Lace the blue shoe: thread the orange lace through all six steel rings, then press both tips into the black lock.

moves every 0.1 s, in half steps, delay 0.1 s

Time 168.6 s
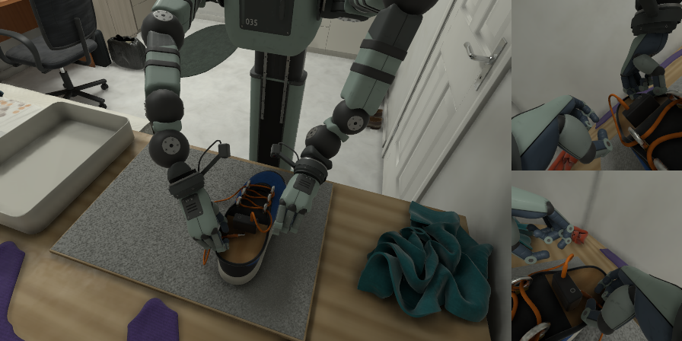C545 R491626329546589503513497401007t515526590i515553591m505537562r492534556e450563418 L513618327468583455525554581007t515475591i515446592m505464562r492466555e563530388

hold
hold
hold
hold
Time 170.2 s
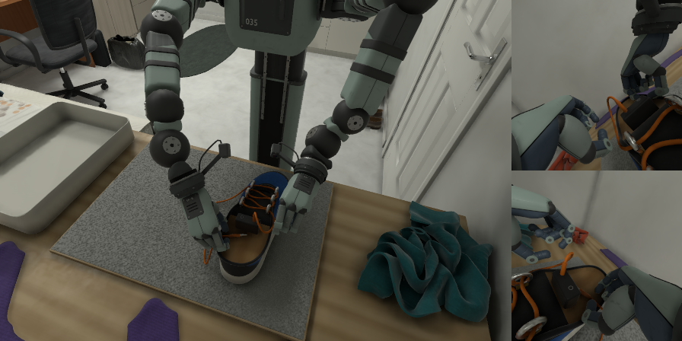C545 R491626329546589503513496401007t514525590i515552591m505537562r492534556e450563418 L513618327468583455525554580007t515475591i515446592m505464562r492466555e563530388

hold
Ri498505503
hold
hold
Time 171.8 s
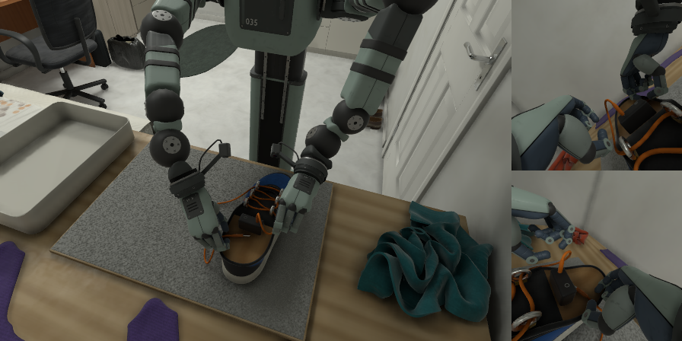C545 R491626329546589503514496401008t514525590i515553592m505537562r492534556e450563418 L513618327468583455525554580007t515475591i515446592m505464562r492466555e563530388

hold
hold
hold
Ri499504501
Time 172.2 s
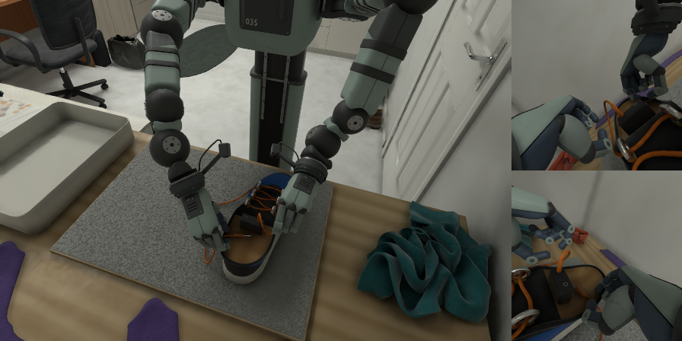C545 R491626329546589503513496401008t514525590i515553592m505537562r492534556e450563418 L513618327468583455525554580007t515475591i515446592m505464562r492466555e563530388

hold
hold
hold
hold
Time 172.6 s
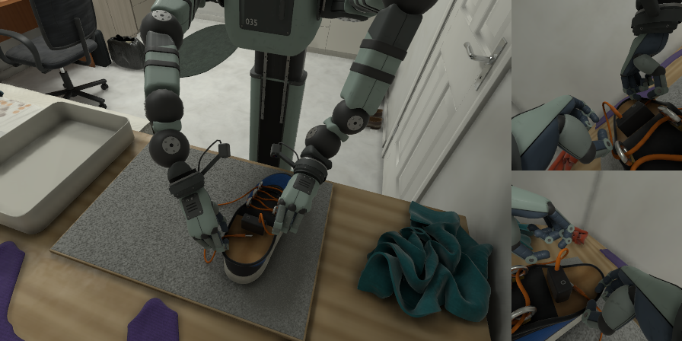C545 R491626329546589503513496401008t514525590i515554591m505537562r492534556e450563418 L513618327468583455525554580007t515475591i515446592m505464562r492466555e563530388

Ri499503502
Ri499502502
hold
hold
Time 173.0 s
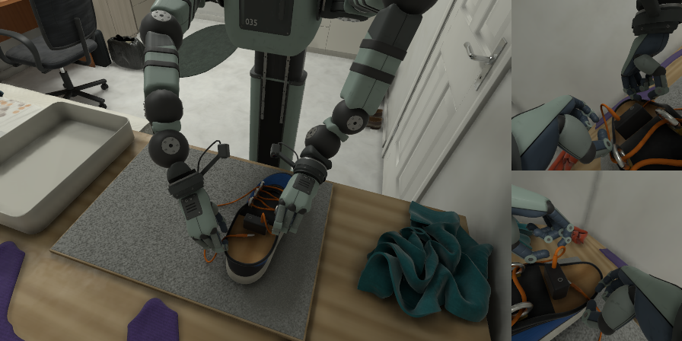C545 R490626329546589503513496401008t514525590i514555592m505537562r492534556e450563418 L513618327468583455525554580007t515475591i515446592m505464562r492466555e563530388

Ri499501502
hold
hold
Ri499500501
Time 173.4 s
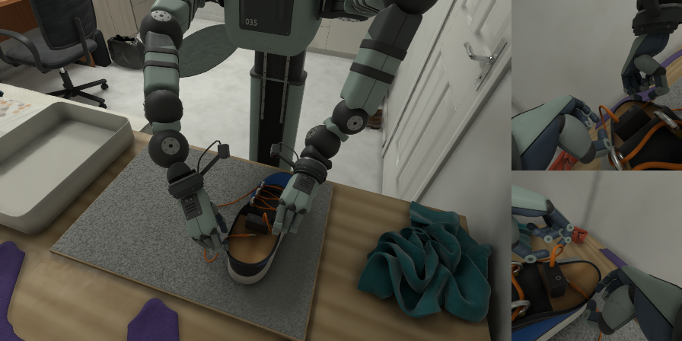C545 R490626329546589503513496401008t514525590i514555593m505537562r492534556e450563418 L513618327468583455525554580007t515475591i515446592m505464562r492466555e563530388

Ri499500500
hold
Ri500499499
Ri500499499
Ri500499499
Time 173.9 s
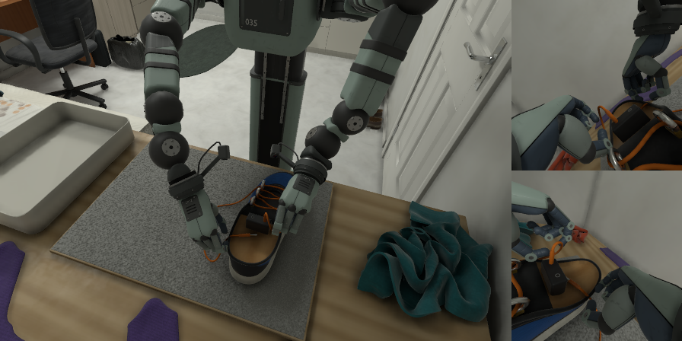C545 R490627329546589503513497401008t514525590i514555593m505537562r492534556e450564418 L513618327468583455525554581007t515475591i515446592m505464562r492466555e563530388

Ri500499499
R498500506499500498500 L506498500
R495502505496500493500 L522496495
R492502506491500485500 L537498493502502501500
R490502506487500480500 L548506500505504503500
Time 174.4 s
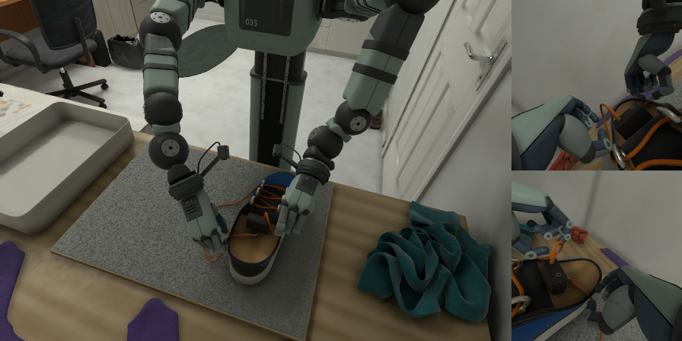C545 R490627329548588502513495401008t514525590i515554592m505537562r492534556e448565418 L515617326468583455525554581007t515475591i515446592m505464562r492466555e564530388

R490506506483500477500 L550516513510508509500
R492506506483500477500 L540530529515514514500
R495506505484500475500 L527540540518518517500
R497504503484500475500 L519546544520518518500
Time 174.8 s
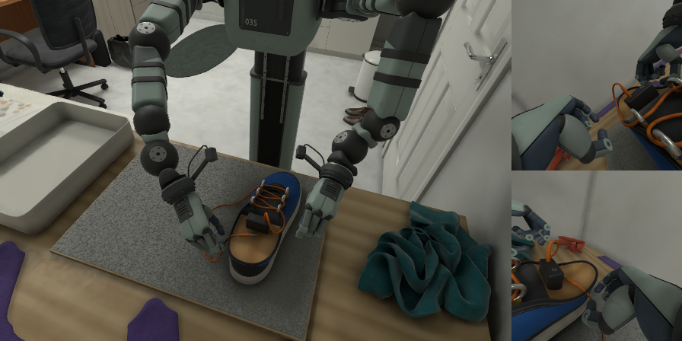C545 R489628329562579493511483402008t514525590i515554592m505537562r492534556e440571422 L524621329460584463527549583007t515475591i515446592m505464562r492466555e570532388

R497506503484502475500 L512550540517514515500
R499506502484502475500 L496558530510508509500
R499504504485500478500 L487554517
R499502504488500484500 L489534510502502501500
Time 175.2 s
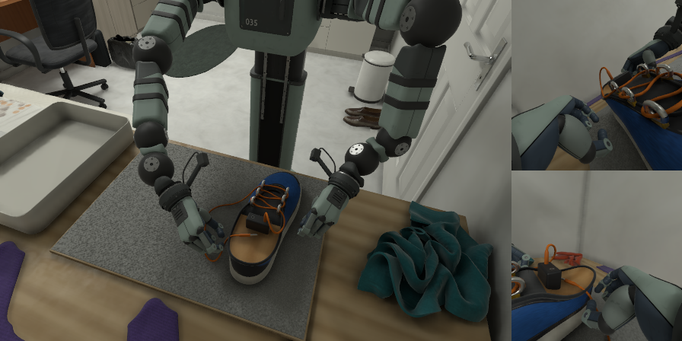C545 R489629328575564484506470405008t514525590i515554592m505537562r492534556e440580425 L526633337448583478531542585007t515475591i515446592m505464562r492466555e574543386

R497500505492500490500 L495514505
R500498506
hold
hold
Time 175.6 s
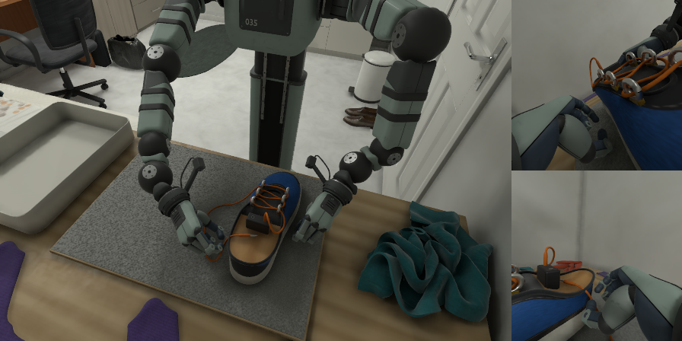C545 R489630328580557481503464407008t514525590i515554592m505537562r492534556e444584426 L525638338448583479531542585007t515475591i515446592m505464562r492466555e573548385

hold
hold
R501498504
R505498503
R505498503
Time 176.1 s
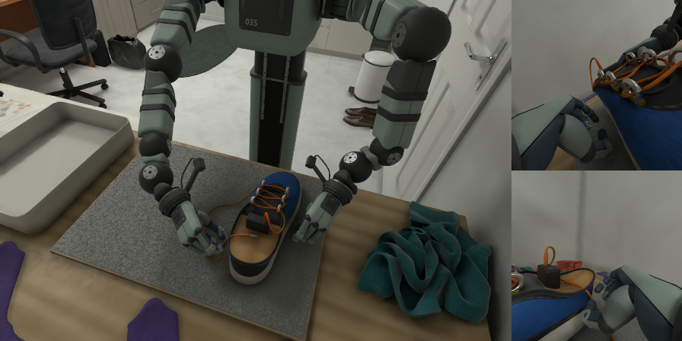C545 R489630328580557481503464407008t514525590i515554592m505537562r492534556e445584425 L525637338448583479531541585007t515475591i515446592m505464562r492466555e573548385

R505498503
hold
R503498505
hold
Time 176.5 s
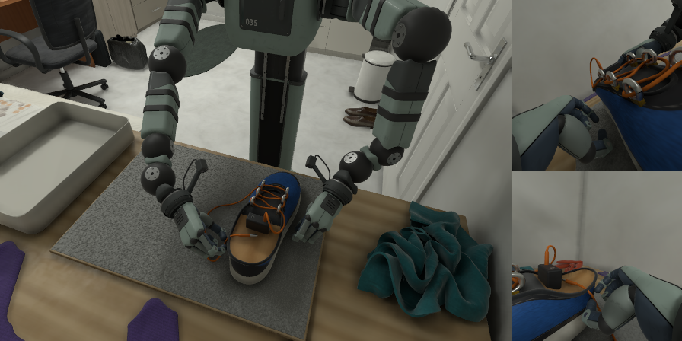C545 R490630327580557481503464407008t514525590i515554592m505537562r492534556e448584425 L525637338448583479531542585007t515475591i515446592m505464562r492466555e573548385

R500496506
hold
hold
hold
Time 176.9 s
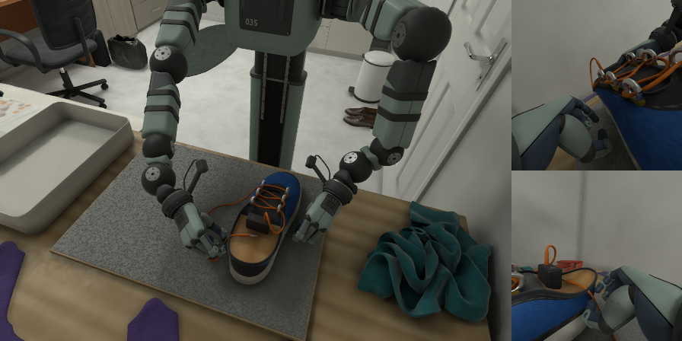C545 R491630327580557481503464407008t514525590i515554592m505537562r492534556e448584425 L525637338448583479531542585007t515475591i515446592m505464562r492466555e573548385

hold
R498494508
hold
hold
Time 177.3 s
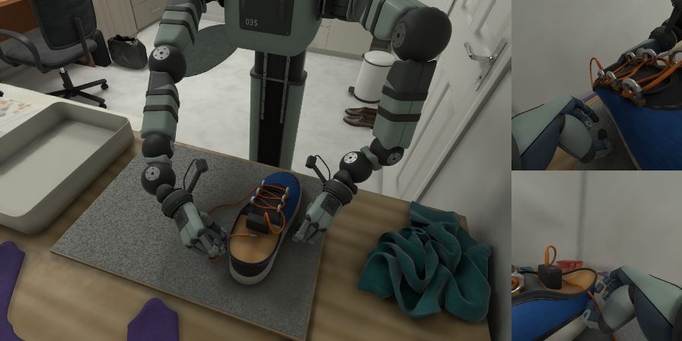C545 R490630327580557481503464407008t514525590i515554592m505537562r492534556e448584425 L525637338448583479531542585007t515475591i515446592m505464562r492466555e573548385

hold
hold
Ri500498500
Rt501504500i501495500
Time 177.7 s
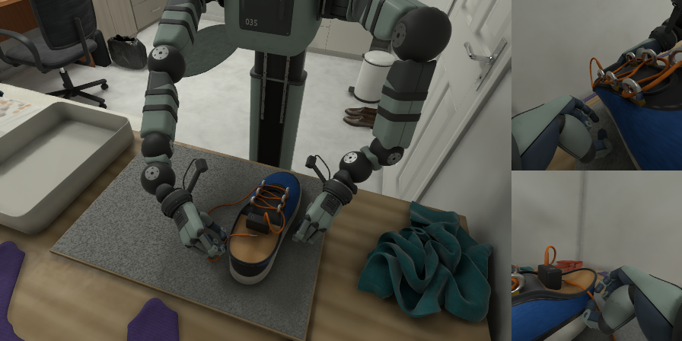C545 R490630327580557481503464407008t514525590i515554592m505537562r492534556e447584425 L525637338448583479531542585007t515475591i515446592m505464562r492466555e573548385

hold
Ri501495500
Rt500502500i500495500
Rt500502500i500495500
